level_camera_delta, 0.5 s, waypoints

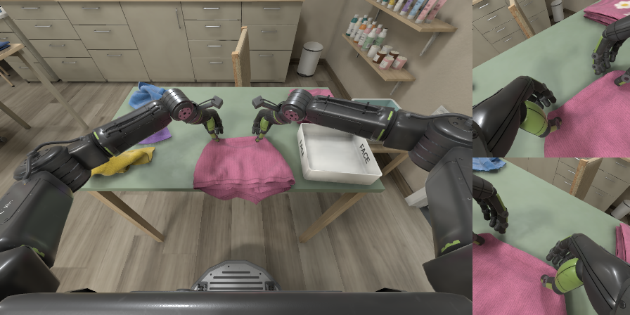R 77 479 480, -30 95 -11, -11 8 99, 29, tips 15 25 125, 21 69 126, 4 69 125, -13 69 121, -28 71 109. L -67 477 479, 30 95 -12, -14 -8 -99, 29, tips 15 -25 124, 21 -69 125, 4 -69 125, -12 -70 122, -28 -71 109. Base. Head 0 52. Camera 519, 0 79 61, 100 0 0

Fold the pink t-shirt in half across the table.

R513446487505503490504t500498500i500502500m500502500r500502500l500502500 L487446488505498509505t500502500i500498500m500498500r500498500l500498500 B500500500
